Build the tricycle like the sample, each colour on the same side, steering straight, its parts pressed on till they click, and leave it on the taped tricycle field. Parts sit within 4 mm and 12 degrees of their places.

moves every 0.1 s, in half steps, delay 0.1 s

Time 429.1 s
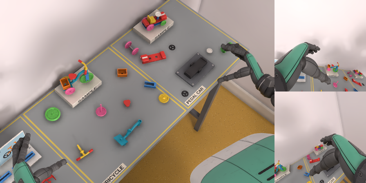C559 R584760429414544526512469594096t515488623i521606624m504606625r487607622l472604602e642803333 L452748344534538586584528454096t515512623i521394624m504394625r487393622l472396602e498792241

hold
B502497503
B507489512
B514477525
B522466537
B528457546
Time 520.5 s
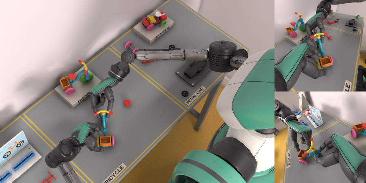C559 R486807402512561422401507490008t515529625i516560626m507545565r490543558l479541552e588770444 L486810379558581507511500401030t515485624i515422625m506456569r490459561l478460555e509783286

Ll501501503
R500498500500498500500 L500492500m500500502r500500502
R500500500499496501500 L496480499r500500502l500500502
R500500500499496501500 L490462498r500501501
L487446498r500501501
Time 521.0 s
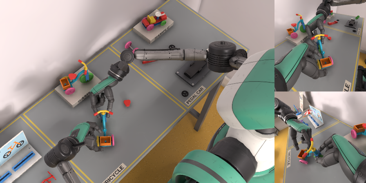C559 R486807402513560421401506488008t515529625i516560626m507545565r490543558l479541552e588770444 L485808379558581507511500401032t515486624i515421625m506457574r490459565l479461559e508783286

L487442498
L489452497
L493468498
L497486500
hold
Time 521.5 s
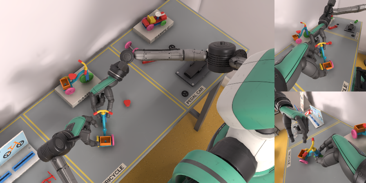C559 R486807402514560421401506488008t515529625i516560626m507545565r490543558l479541552e587770444 L483797379558581507511500401032t515486624i515421625m506457574r490460566l479461559e505779287

L500500500
hold
hold
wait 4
L497490500t500502500i500498500
L494482500t500507500i500493500
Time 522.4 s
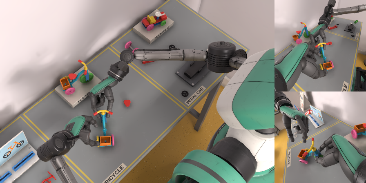C559 R486807402514560421401506488008t515529625i516560626m507545565r490543558l479541552e587770444 L482797379558581507511500401032t515486624i515421625m506457574r490460566l479461559e504779287

L492472500t500511500i500490500
L492470500
L493472498t500505500
L496482499
L499490499
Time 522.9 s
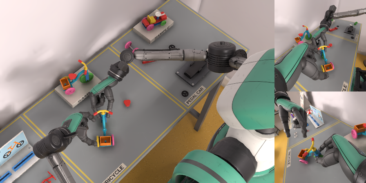C559 R486807402514560421401506488008t515529625i516560626m507545565r490543558l479541552e587770444 L481791379558581507511500401047t515496624i515411625m506457574r490460566l479461559e502777288

L499496499
hold
hold
hold
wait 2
Li500499500
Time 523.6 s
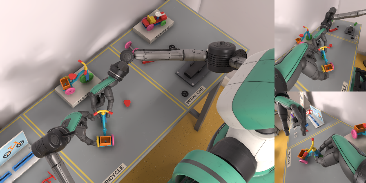C559 R486807402514560421401506488008t515529625i516560626m507545565r490543558l479541552e587770444 L480789379558581507511500401048t515497624i515411625m506457574r490460566l479461559e502777288

Lt500503500i500496500
Lt500508500i500490500
Lt500513499i500487499
Lt500512498i501489498
hold
hold
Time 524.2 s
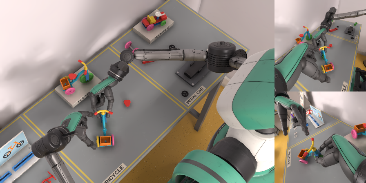C559 R486807402514560421401506488008t515529625i516560626m507545565r490543558l479541552e587770444 L480789379558581507511500401069t515510623i515396624m506457574r490460566l479461559e502777288

Li500499500
hold
hold
hold
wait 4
L505492514498498510500t500490502i500503501
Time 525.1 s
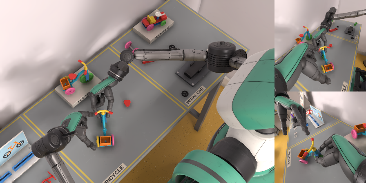C559 R486807402514560421401506488008t515529625i516560626m507545565r490543558l479541552e587770444 L480789379558581507511500401071t515512623i515394624m506457574r490460566l479461559e502777288

L511484528495496524500t500488502i500504502
L519478548494494540500
L527478563492492552500t500494500i500505501
L531484573491490556500t500495500i500504500
L530490571491490556500t500496499
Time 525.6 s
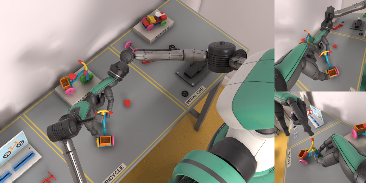C559 R486807402514560421401506488008t515529625i516560626m507545565r490543558l479541552e587770444 L483787387536593505515499401056t515500625i515401626m506457574r490460566l479461559e499775291

L523502558492492547500t500494495
R500498500 L516514543495496535500t500495493
L510526521498498521500t500496493
L504530507t500497493
L501522499t500495491i499491498
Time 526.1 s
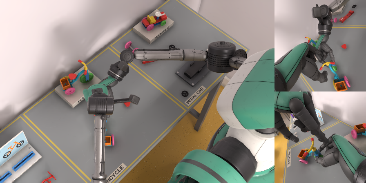C559 R486807402514560421401506488008t515529625i516560626m507545565r490543558l479541552e587770444 L487788401500600500521500402045t515492618i516407627m506457574r490460566l479461559e496775300

Lt500494492
Lt501493493
hold
Lt501493498
L500500500
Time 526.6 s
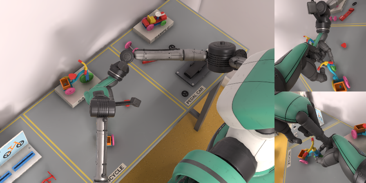C559 R486807402514560421401506488008t515529625i516560626m507545565r490543558l479541552e587770444 L487791400499600500521500402039t516483607i515400625m506457574r490460566l479461559e497776299

hold
hold
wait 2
Lt499502500i500502501
Lt500494498i501517503m500500498r500500498l500499499
Lt500501500i500501500m499500500r500500501l500500501
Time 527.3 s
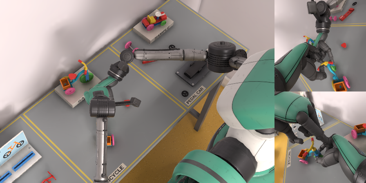C559 R486807402514560421401506488008t515529625i516560626m507545565r490543558l479541552e587770444 L487791400499600500521500402034t517478606i515400626m506457574r490460566l479461559e497776299

Lt500500501i500499499m500500501r500500501l500500501
Lt500502501i500495498m500500501
Li500501499
Li500503500
Li500504500
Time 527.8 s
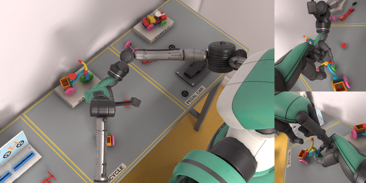C559 R486807402514560421401506488008t515529625i516560626m507545565r490543558l479541552e587770444 L487791400499600500521500402031t516477606i515405626m506457574r490460566l478461560e497776299

Lt500505500i500504499
hold
Li500504494
Li500505492
Li500504492
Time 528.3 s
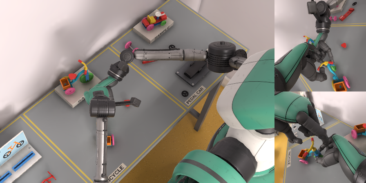C559 R486807402514560421401506488008t515529625i516560626m507545565r490543558l479541552e587770444 L487791400499600500521500402033t516482606i515412624m506457574r490460566l478461560e497776299

Li500504492
Li500504492
Li501505493
Li501505495
Li501505498
